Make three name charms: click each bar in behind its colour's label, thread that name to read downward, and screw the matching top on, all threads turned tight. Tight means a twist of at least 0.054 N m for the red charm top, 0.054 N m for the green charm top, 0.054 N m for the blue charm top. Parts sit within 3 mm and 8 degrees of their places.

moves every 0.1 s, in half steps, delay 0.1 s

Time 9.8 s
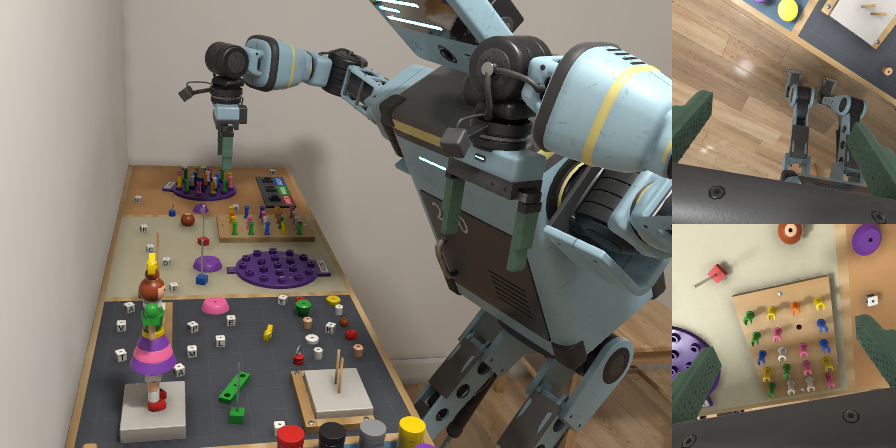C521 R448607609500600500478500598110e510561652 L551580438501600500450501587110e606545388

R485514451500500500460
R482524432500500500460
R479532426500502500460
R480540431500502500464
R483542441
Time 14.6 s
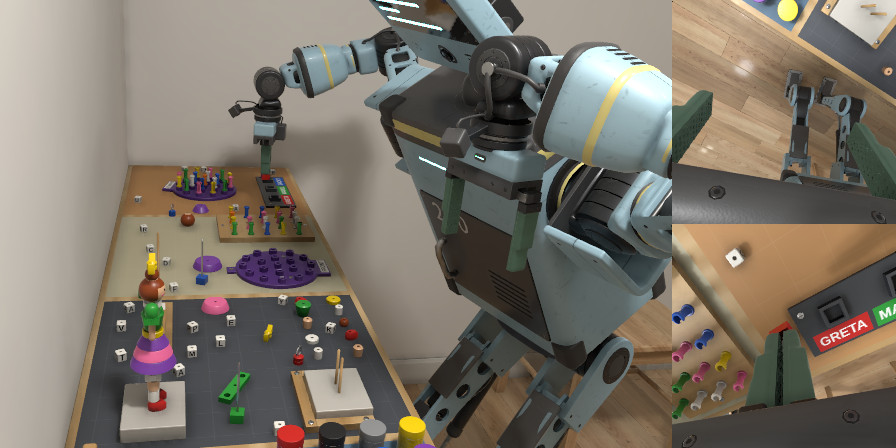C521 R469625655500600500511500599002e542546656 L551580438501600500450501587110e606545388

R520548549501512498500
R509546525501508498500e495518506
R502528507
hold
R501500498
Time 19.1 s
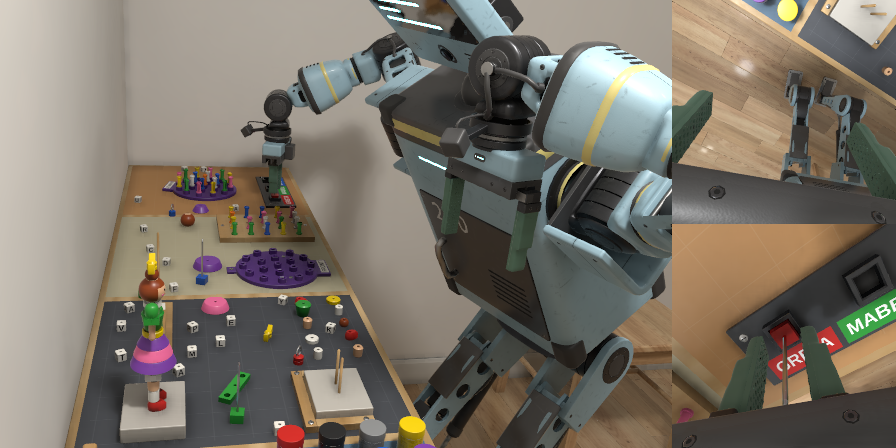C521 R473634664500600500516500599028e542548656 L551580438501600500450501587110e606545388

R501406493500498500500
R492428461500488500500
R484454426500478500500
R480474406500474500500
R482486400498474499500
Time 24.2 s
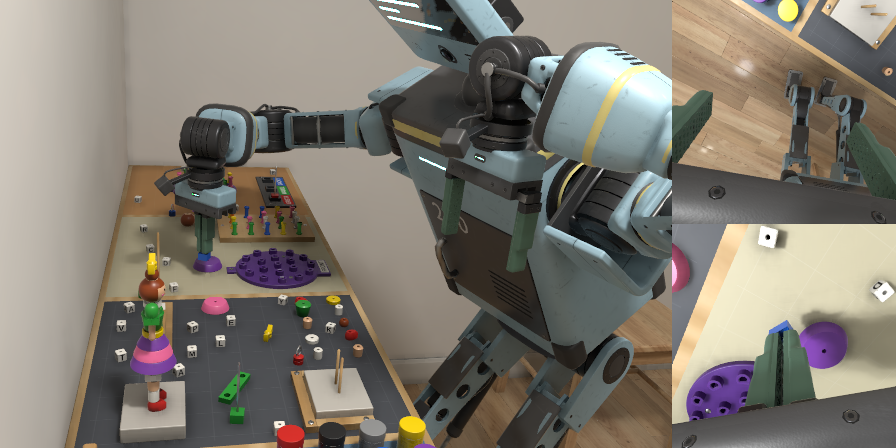C521 R449630549500600501420500560002e473587620 L551580438501600500450500587110e606545388

R511470603500522500500
R510478604501522498500
R510482604501522498500 L500500500
R510484604500522500500
R510488604500520500500
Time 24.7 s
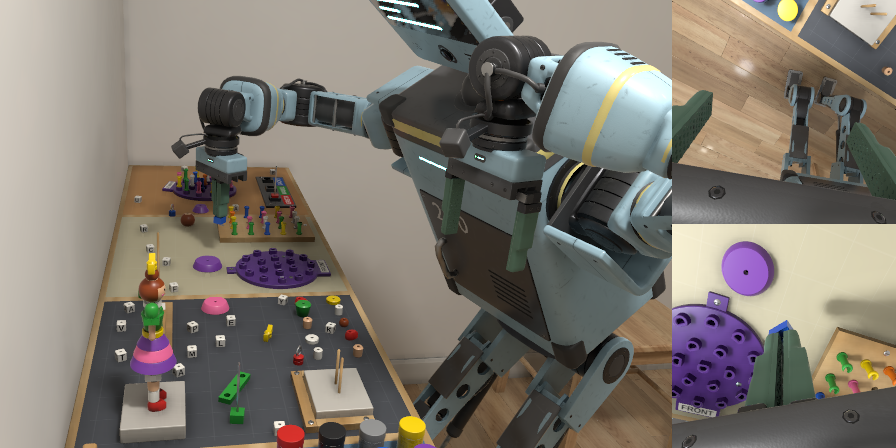C521 R451624574501600500433500574002e487578638 L551580438501600500450501587110e606545388

R512490605501520498500
R512492605501522498500
R510492607500522500500e585452538
R509494606502522501500e578462530
R509494606502522501500e576464523
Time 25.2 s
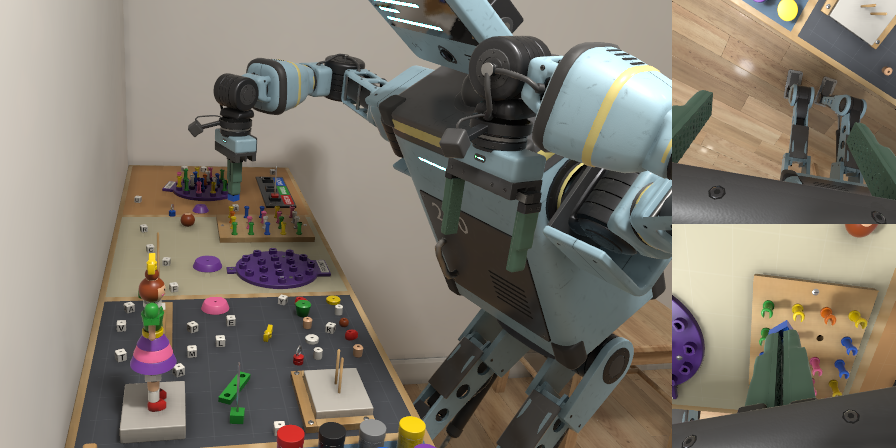C521 R455621603501600500449500586002e510563653 L551580438501600500450501587110e606545388

R510496607500522500500e569468516
R512500605501522498500e561478512
R510498604500522500500
R510500607500522500500
R510502607502520501500
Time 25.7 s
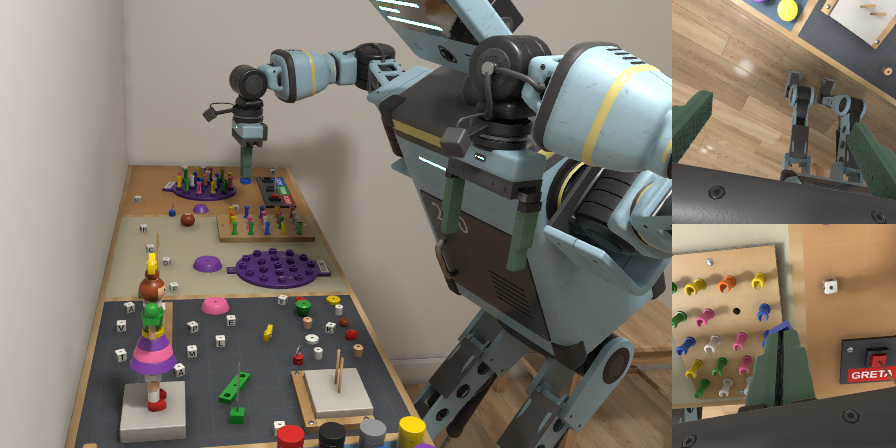C521 R458621632501600500469501595002e528556657 L551580438501600500450501587110e606545388

R509502606502520501500
R510504604501522498500
R510506607501522498500e516504502
R510508607502522501500
R510510604502522501500
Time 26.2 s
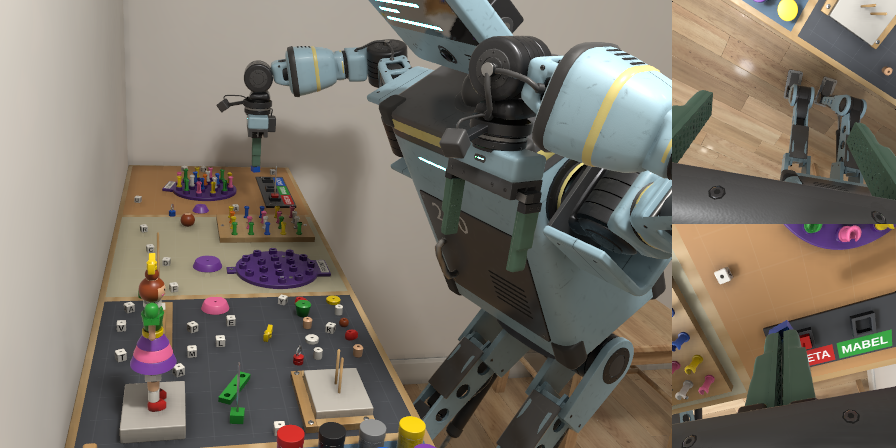C521 R461622664501600500490500600002e536554658 L551580438501600500450501587110e606545388

R510512604500522500500
R510516604500522500500
R509522603503522500500
R509528599503520500500
R508534590502520501500
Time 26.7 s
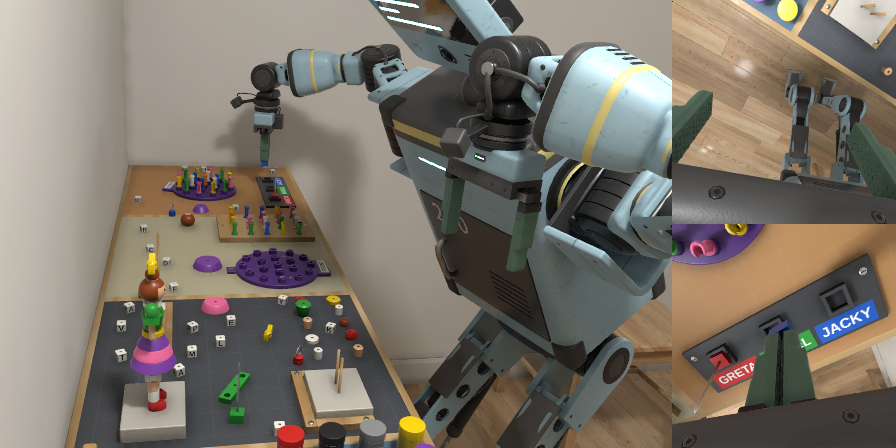C521 R464627690501600500509500600002e533557658 L551580438501600500450501587110e606545388

R506540563502516501500
R501542534500510500500
R500526513
hold
R500500500
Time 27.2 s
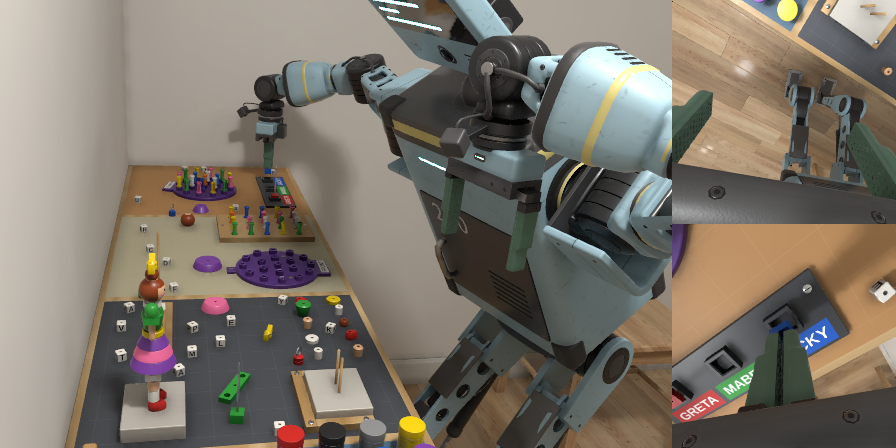C521 R466635702500600500519500598002e526563658 L551580438501600500450501587110e606545388

hold
hold
R500506497501494498500
R501512498501488498500
R500516500
R500516500
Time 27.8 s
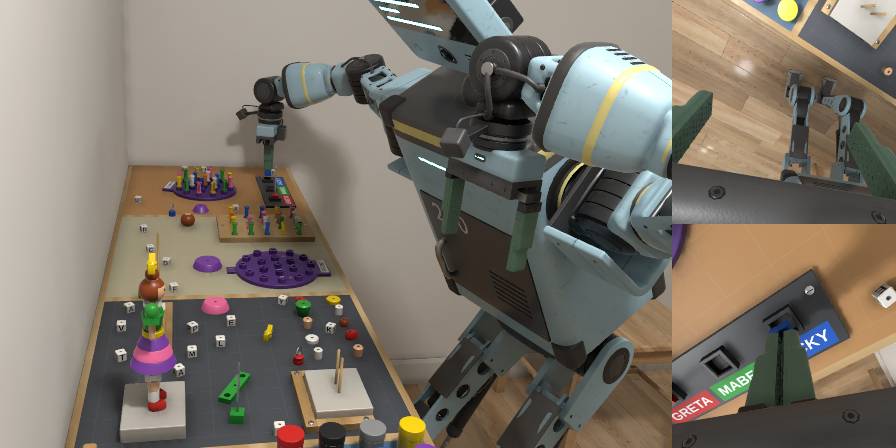C521 R466637702501600500514500599002e526563658 L551580438501600500450501587110e606545388

R498512499
R500510500
R500510500
R500508500
R500504500
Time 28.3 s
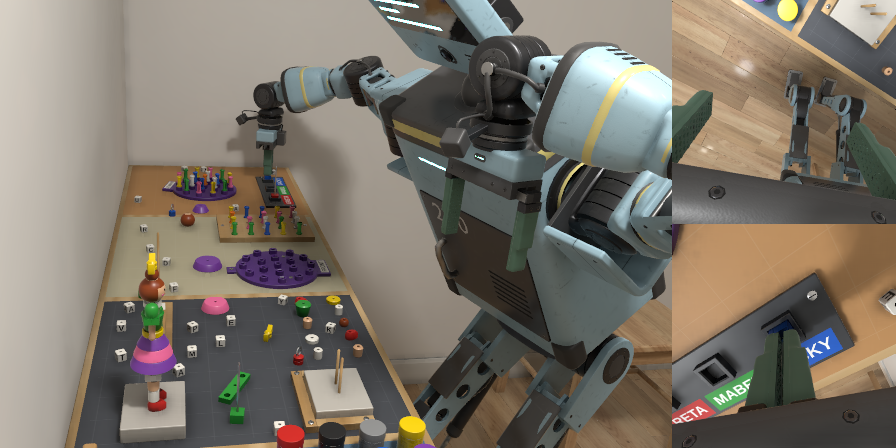C521 R466641702501600500514500599002e525565658 L551580438501600500450501587110e606545388

hold
hold
R500508500
R500514500
R500520500
R500526500
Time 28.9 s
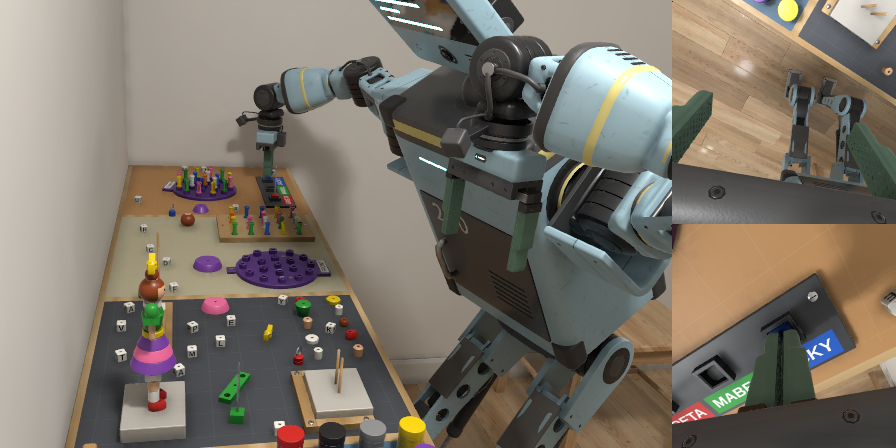C521 R466641702500600500514500599002e525565658 L551580438500600500450500587110e606545388

R500534500
R500536500
R500534500
hold
hold
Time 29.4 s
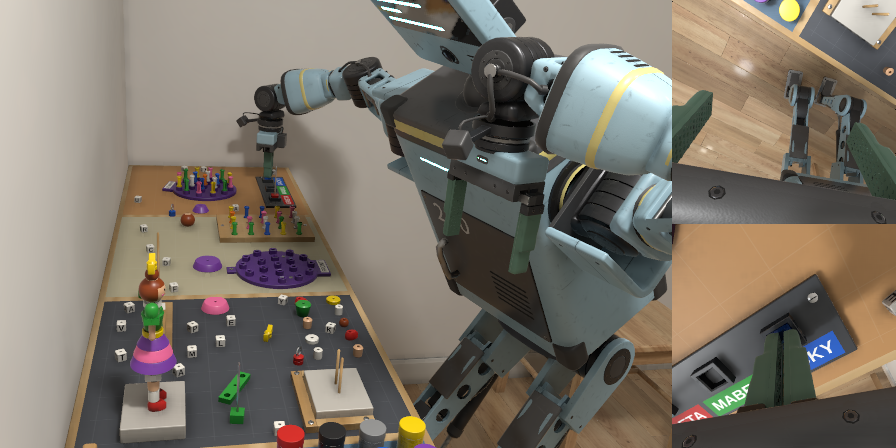C521 R466642702500600500515500599002e524566658 L552580437500600500450500587110e606545388

R500520500
R500508500
R500500500
R500498500
R500496500501498498500
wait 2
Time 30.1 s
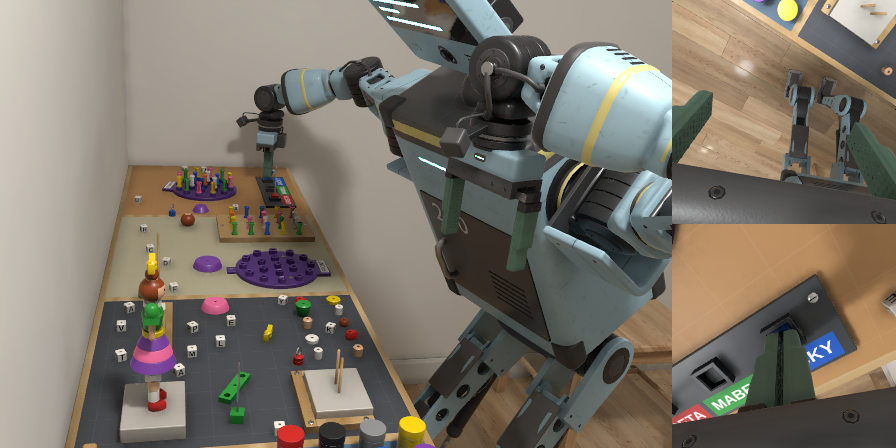C521 R466642702500600500514500599002e525565658 L551580438501600500450501587110e606545388

R500498500
R500500500501500498526
hold
hold
hold
hold
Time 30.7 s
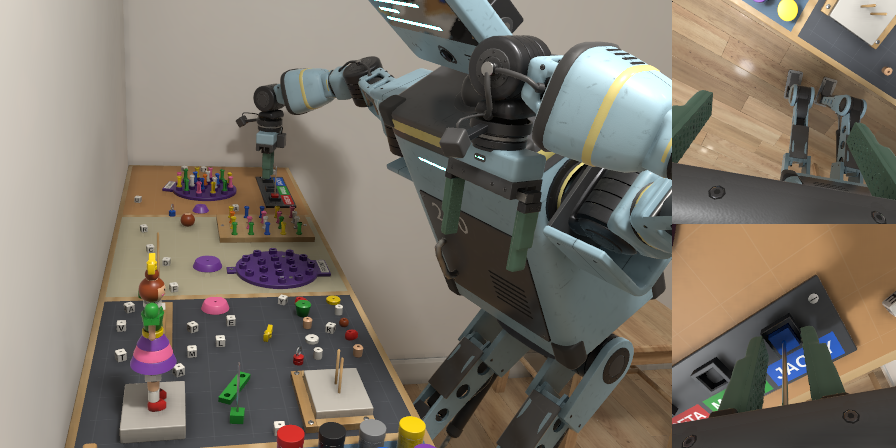C521 R466642702501600500514499599028e525565658 L551580438501600500450501587110e606545388

hold
R500466500
R500428500
R501406498
R500402490500498500500
R495424458499492502500e532474502
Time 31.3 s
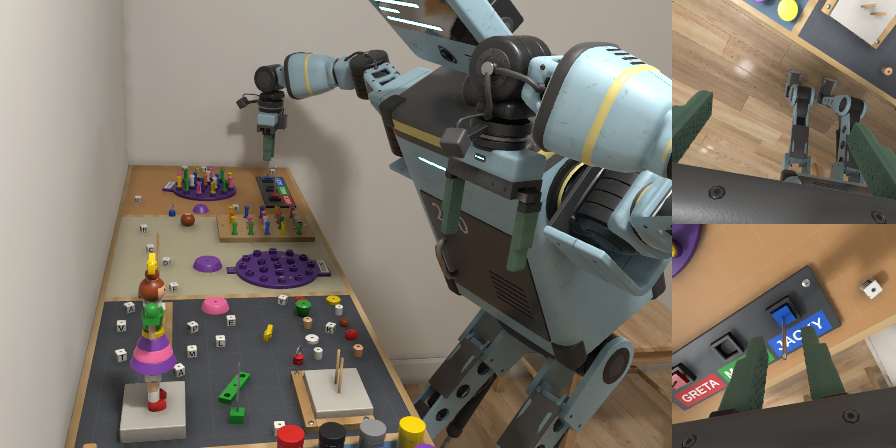C521 R466623701500600501513499599028e528559658 L551580438501600500450501587110e606545388

R493452421499488502500
R492472400499488502500
R493482395499488502500
R492488393500486503500
R492490393500486503500
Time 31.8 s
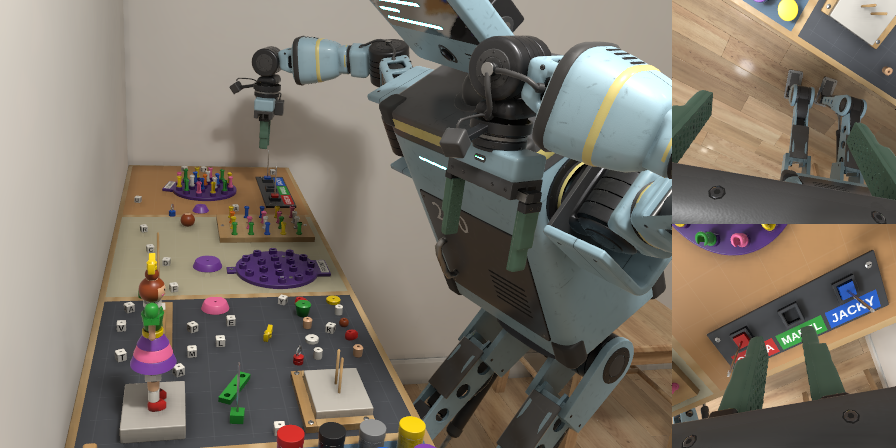C521 R463615676498600501502499600028e538552657 L551580438501600500450501587110e606545388

R494492391498488503500
R495494392496488502500
R495496392499486502500
R495496392499486502500e490504500
R496496391498486503500e484508501
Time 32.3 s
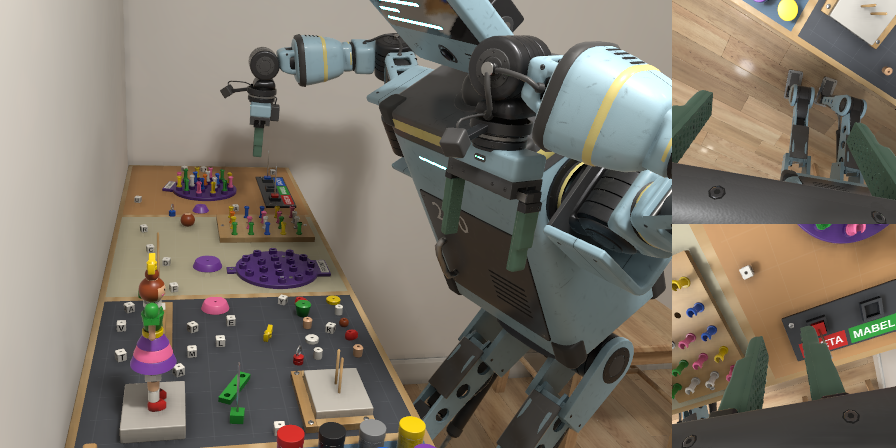C521 R462613649496600501491499600028e540550657 L551580438501600500450501587110e606545388

R498496392498486503500e477506500
R498496392499488502500e470506499
R500498393499488502500e461510498
R500498393499486502500e454514497
R500498393498486503500e445518495
